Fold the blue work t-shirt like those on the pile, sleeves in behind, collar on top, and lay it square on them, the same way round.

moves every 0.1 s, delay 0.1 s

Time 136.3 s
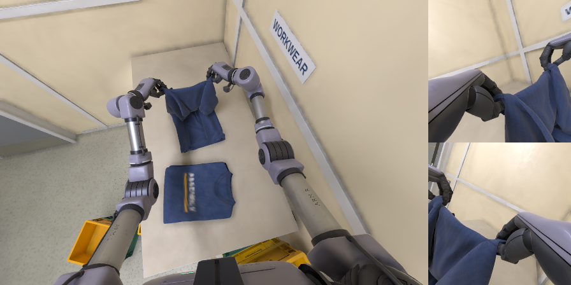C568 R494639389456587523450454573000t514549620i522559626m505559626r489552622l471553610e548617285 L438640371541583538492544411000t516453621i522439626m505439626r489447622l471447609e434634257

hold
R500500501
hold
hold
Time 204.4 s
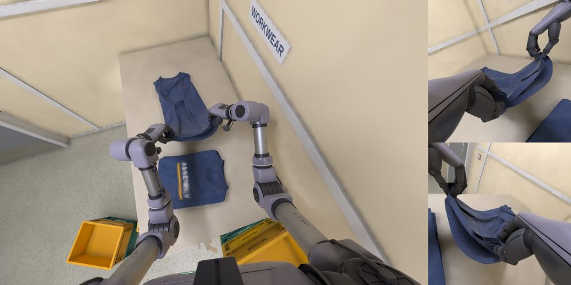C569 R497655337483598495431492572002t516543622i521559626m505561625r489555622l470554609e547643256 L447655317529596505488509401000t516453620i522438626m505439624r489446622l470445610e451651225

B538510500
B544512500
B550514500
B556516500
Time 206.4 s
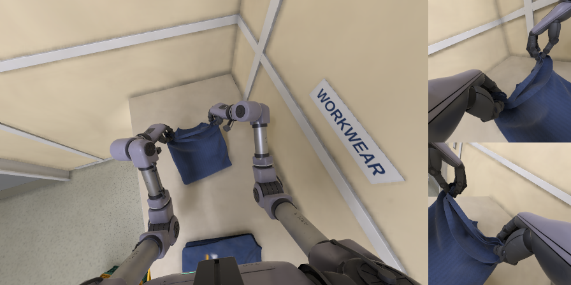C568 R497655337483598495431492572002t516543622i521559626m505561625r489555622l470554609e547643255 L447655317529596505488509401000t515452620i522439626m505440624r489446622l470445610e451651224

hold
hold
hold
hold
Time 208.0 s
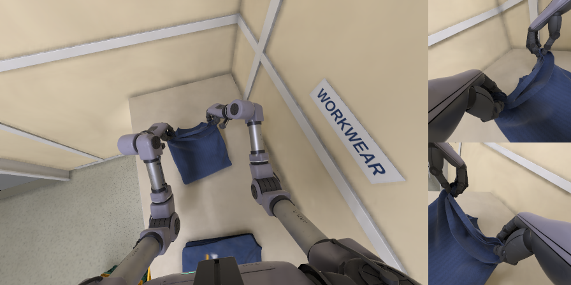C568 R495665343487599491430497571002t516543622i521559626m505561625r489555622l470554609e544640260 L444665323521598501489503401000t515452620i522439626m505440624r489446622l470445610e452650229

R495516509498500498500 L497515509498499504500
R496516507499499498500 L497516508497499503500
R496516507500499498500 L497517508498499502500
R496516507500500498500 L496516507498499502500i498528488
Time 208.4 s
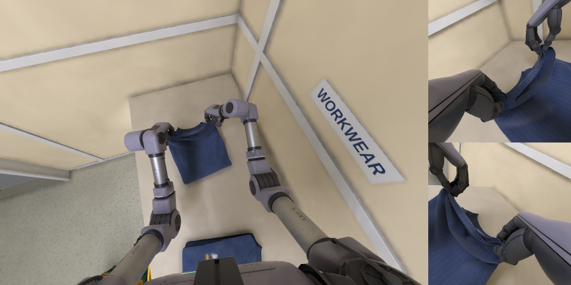C568 R493672346490599488429501571002t516543622i521558626m505561625r489555622l470554609e543638263 L443672326517599497491498400000t515452620i522439626m505440624r489446622l470445610e452649231

R496516506 L497516507498500503500m500511496
R496516506500500498500 L497516507498500503500
R496516506499500498500 L498517507497499502500i498528487r500501500l500501500
R496516506499500498500 L497516506497499502500t506469480i498529487m500511495
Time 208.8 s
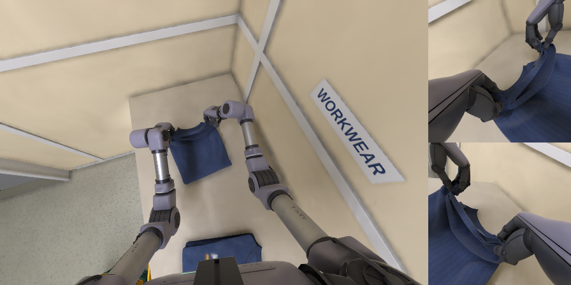C568 R491678349492599488430503571002t516543622i521558626m505561625r489555622l470554609e542637265 L441678329513599494491495401000t514452620i522440626m505440625r489446622l470445610e452648233

R497516505500500498500m500488495 L498515506498499502500
R497516504500499498500 L498516505498499502500r500501499
R497515504 L498515504498500502500t507468480m500512495l500501500
R499510503500500499500t506537477i498472487 L499509503r500501500
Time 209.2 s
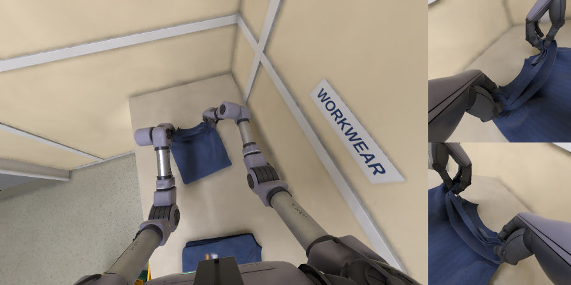C568 R490685351495599487429506570002t516543622i521558626m505561625r489555622l470554609e540634268 L440685331511599490493491401000t514453620i522440626m505440625r489447622l470446610e452647236

hold
Rm500488495r500497500l500499500 Lt507468479
hold
Rm500487495 L500500500
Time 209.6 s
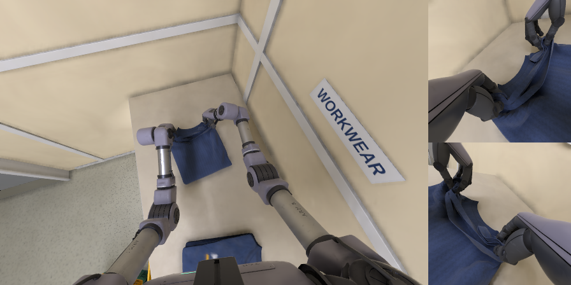C568 R490688351496599487429507570001t515543623i521558626m505561625r489554622l471554609e540633269 L440687332510599489493490401000t514452621i522440627m505440625r489448622l471447610e451647236

hold
Rt506538476
hold
Ri498472486
L500501500
R499502499 L500503500
R499505499501500500500 L500505500501500501500
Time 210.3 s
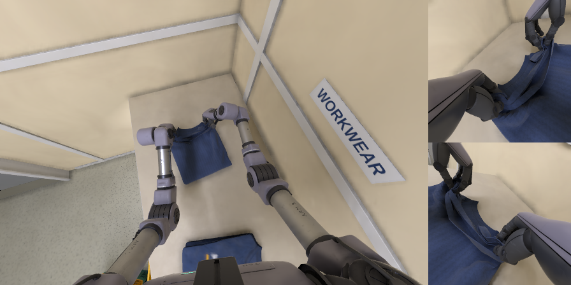C568 R489688351496599487429507570001t515543623i521558626m505560625r489554623l471553609e540633269 L440688332510599489493490401000t514452621i522440627m505440625r489448622l471447610e451647236

R499506499502500500500 L500505500
R499504499r500498499 L501504501501500501500
R499502500502500501500t504530484i498477490m500489496r500499499l500501500 L501503501502499501500t505475486i498524490m500510496r500499500l500499500
R499502500t501512495i499489495m500493498r500502499l499503500 L501502501503499501500t503494497i499513495m500506498r500497500l499497500
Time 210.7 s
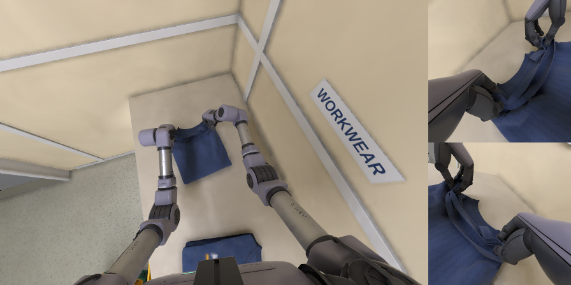C568 R489690351496599489429505571001t515543623i521558626m505560625r489554623l471553609e540634268 L440690333508599491493491401000t514452621i522440627m505440625r489448622l471447610e452647236

R499502499502501501500t500494501i500501499m500499500r499507499l498508500 L500501501503500500500t501511503i500502498m500500501r499492500l499495500
R498501501502501502500t500494502i500499499m500497500r500503499l499504500 L500501502503500500500t501511503i500503498m500502500r500495500
R497500502502500502500t500490501i500502499m500501499r500505500l499505500 L500500503503500500500t501515503i500498499m500498500r499494500l499494500
R498501503502500501500t499494501i500501500m500500499r500501500l500501500 L501501503503500500500i500499500m500499500r500499500l499497500
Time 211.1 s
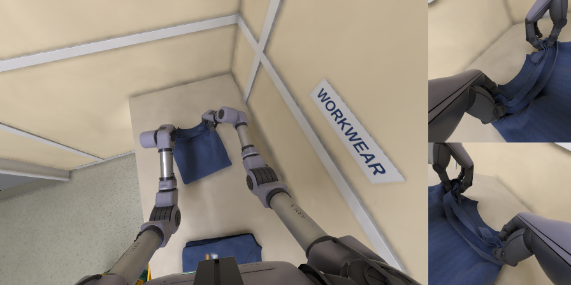C568 R488690352493599492430501571007t515537624i521558625m505559626r488558621l469559609e540635266 L440690333508600495494496400006t515462624i521442625m505442625r488441622l470442610e453648234

R498501503502500501500t499493500i500504500m500504500r500504500l499504500 L500500504503500501500i500495501m500496500r500496500l499495500
R497500503502500502500t500499500i500502500m500502500r500502500l500502500 L500501504503500501500t499500500i500498501m500498500r500498500l500498500
R497500504502500502500t500497500i500505500m500505500r500505500l499505500 L500500505503500500500t500502500i500495500m500495500r500495500l499495500
R497500504503501502500t501500500i500502500m500502500r500502500l500502500 L500500505503499500500t500499500i500499500m500499500r500499500l500499500
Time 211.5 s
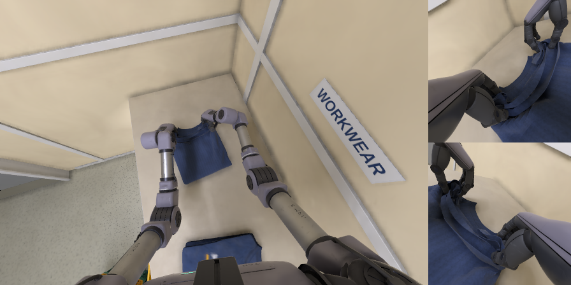C568 R487690353491599495430497571016t515531624i522562625m505562625r488562621l469563609e540635266 L440690335507600500494500400017t515470625i522438626m505438625r488438622l469437610e453648234

R497500504t500497500i500504500m500504500r500504500l499504500 L500500505503499500500t500503500i500496500m500496500r500496500l499496500
R497501503502500501500t500499500i500501500m500501500r500501500l500501500 L501501505503500500500t500501500i500499500m500499500r500499500l500499500
R496500505502500502500t500496500i500504500m500504500r500504500l499504500 L500500506503500500500t500504500i500496500m500496500r500496500l499496500
R496500504502500502500t500493500i501507500m500507500r499507500l499506500 L500500506503500500500t500506500i501494500m500494500r499494500l499494500
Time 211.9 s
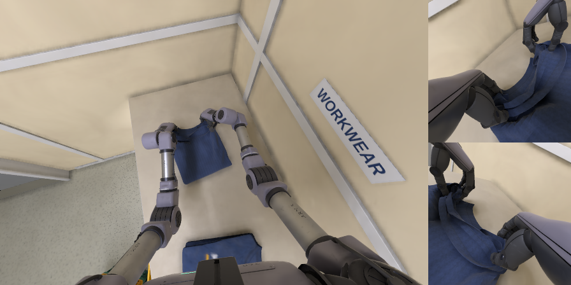C568 R486690355489599498430493571022t515529624i522565625m505565625r488566621l468566609e540634267 L441691338507600504494505400022t515472625i522435625m505435625r488434622l468434610e453648234

R496500505502500502500t500490500i501509500m500510500r499509500l498509500 L501500506503500500500t500509500i501491500m500491500r499491500l498491500
R495501505502500502500t500499500i500500501m500500501r500500501l500501500 L501500507502499500500t500499500i500501500m500501500r500501500l500501500
R494500507503500501500t500499500i500501500m500500501r500501500l500501500 L501500509502499500500t500500499i500500499m500500499r500500499l500500499
R493499507503501501500t500497500i500503500m500503500r500503500l499503500 L500500510503500500500t500503500i500497500m500497500r500497500l500498500
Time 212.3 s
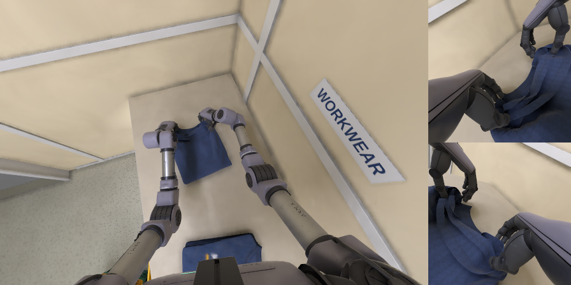C568 R483691358486599502431489571033t515522625i523571626m505571626r487571622l467572609e539632269 L441690342507599509495509401031t515476624i523430625m505430625r487430622l467429609e453647235

R493500508502501502500 L500500510503500500500t500506500m500494500r499494500l499494500
R493501508502500502500t500501500i500499500m500500499r500499500l500499500 L500500511502499500500t500502500i500499500m500499500r500499500l500499500
R493499509502500502500t500499500i500501500m500501500r500501500l500501500 L501500512502499500500t500502500i500498500m500498500r500498500l500498500
R493500508502500502500 L501500511503499500500
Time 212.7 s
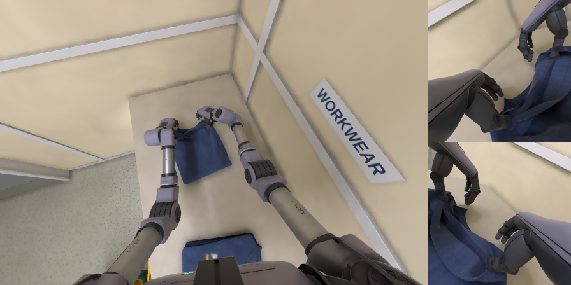C568 R480690362483598505431485571038t515520625i523573625m505574625r487574622l466574609e537629273 L441691347507599512496512401039t515481624i523426625m505426625r487426622l466425609e453646238

R494500507503500501500 L501500509
R495500506503500501500 L501500508502500500500t500501500
R496500505502501502500t500499500i500501500m500501500r500501500 L500500506503500500500
R498500503502501502500 L500500504503499500500
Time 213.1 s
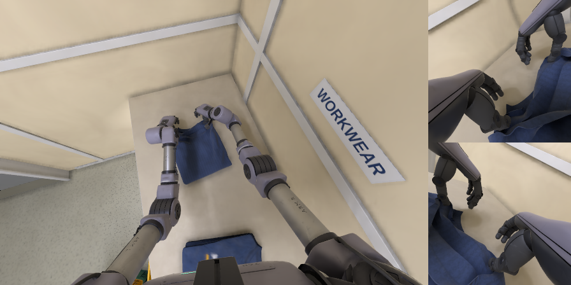C568 R478690364482598508432481571042t515518625i523575625m505575625r487576622l466576609e536626275 L441690350507599515496516401043t515482624i523424625m505424625r487424622l466424610e453645240

R500499501501500501500 L499499502501499499500
R500497500500499500500 L499497501
R501493501499498499500 L499493502500500499500
R502490500 L499490501
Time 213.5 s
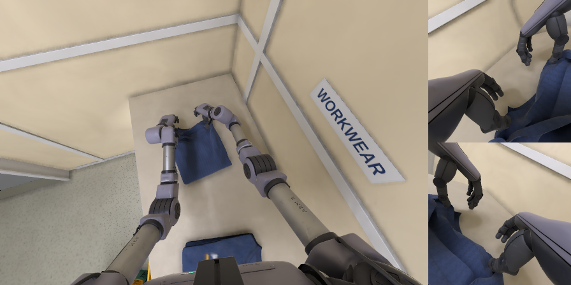C568 R477689365481598509431480570043t515518625i523576626m505576625r487576622l466576609e536625276 L441689351508598517497517401043t515482624i523424625m505424625r487424622l466424610e452645241

R503487500499499500500 L498487501500500499500
R503486500499498500500 L498485500
R504484500499498500500 L498483500500500499500
R505482500499499500500 L498482500
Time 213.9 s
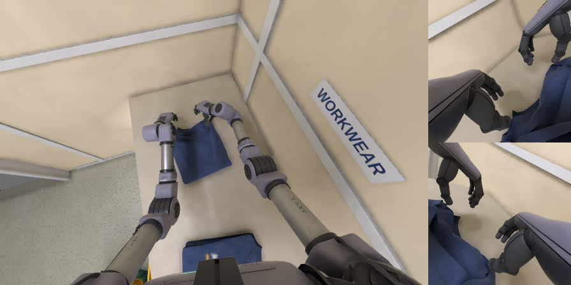C568 R478684365481598507430481569043t515518625i523576626m505576625r487576622l466576609e537627275 L440684351509598517498517402043t515482624i523424625m505424625r487424622l466424610e452645241

R505482499499498499500 L496481499500500499500
R505481499 L496482499
R504487500499499500500 L498488500
hold
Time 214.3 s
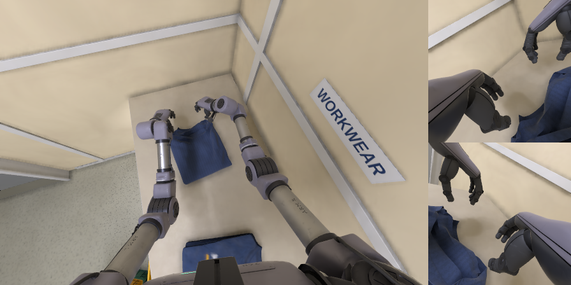C568 R481675364481598506428482567043t515518625i523576626m505576625r487576622l466576609e539628273 L439675351511598517498517402043t515482624i523424625m505424625r487424622l466424610e451644242

hold
hold
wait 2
B497499500
B487495500
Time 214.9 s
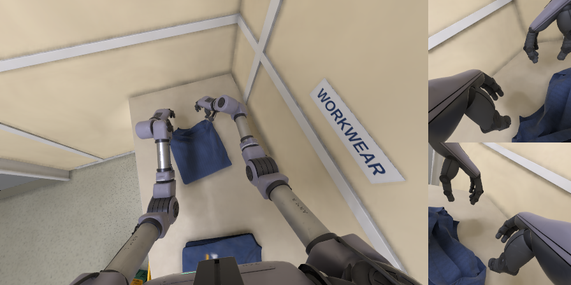C568 R481675365481598506428482567043t515518625i523576626m505576625r487576622l466576609e539628274 L439675351511598517498517402043t515482624i523424625m505424625r487424622l466424610e451644242

B473489500
R502502496 B461483500
B452479500
B449478500
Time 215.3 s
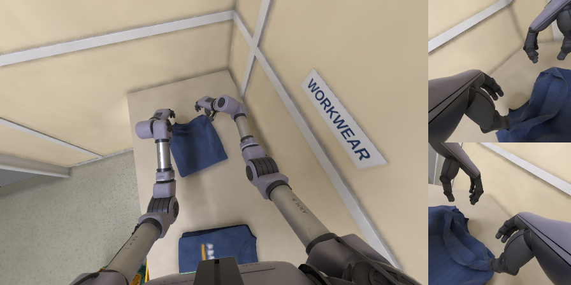C568 R481675364481598505428483567043t515518625i523576626m505576625r487576622l466576609e537628276 L439675351511598517498517402043t515482624i523424625m505424625r487424622l466424610e450644244

B451479500
B459482499
B470487499
B483493500
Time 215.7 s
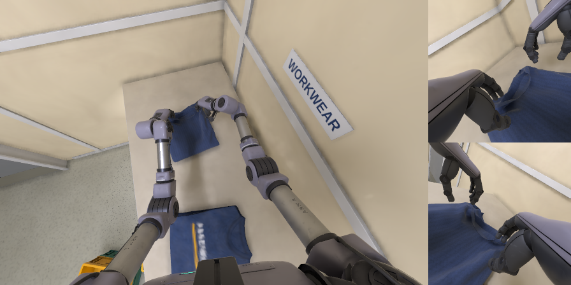C569 R481675364481598505428483567043t515518625i523576626m505576625r487576622l466576609e539628274 L439676351511598517498517402043t515482624i523424625m505424625r487424622l466424610e451644242

hold
hold
hold
hold
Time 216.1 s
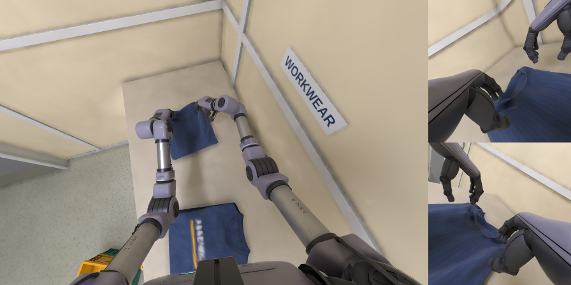C568 R481675365481598506428482567043t515518625i523576626m505576625r487576622l466576609e539628273 L439675351511598517498517402043t515482624i523424625m505424625r487424622l466424610e451644242

hold
hold
hold
Lt505498500i500496500m500499500
Lt530483498i502478499m500487503r500495501l500499500
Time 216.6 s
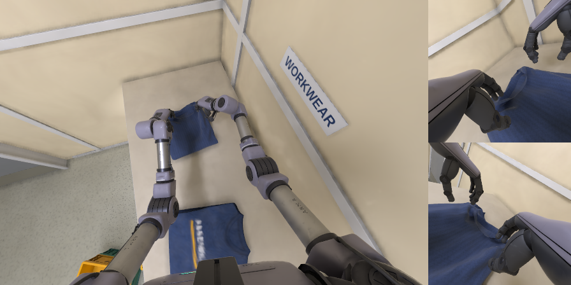C568 R481675364481598505428483567043t515518625i523576626m505576625r487576622l466576609e539628274 L439675351511598517498517402043t515482624i523424625m505424625r487424622l466424610e451644242

Lt549462485i504456490m500461500r499484501l498492499
Lt546443468i506445477m500442489r495452491l495478494
Lt517436457i505458475m500442476r495447483l493466485
Lt487449464m500463478r496460481l493470483
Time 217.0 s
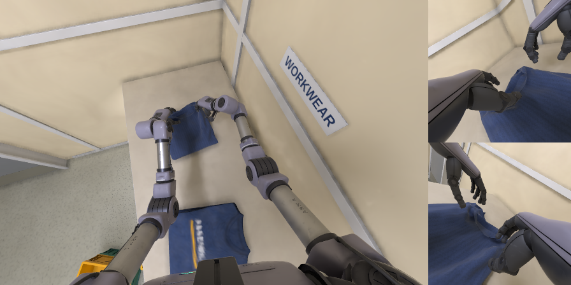C568 R481675364481598505428483567043t515518625i523576626m505576625r487576622l466576609e539628274 L439675351511598517498517402049t566447610i528380616m505385626r485402622l464413608e451644242

Lt483472481i501492491l496481487
Lt490492496i500500501m500497497l498493494
Lt498507506i497522519m500522515r501507506l500500499
Lt496521512i494555530m500570520r504544517l504520511
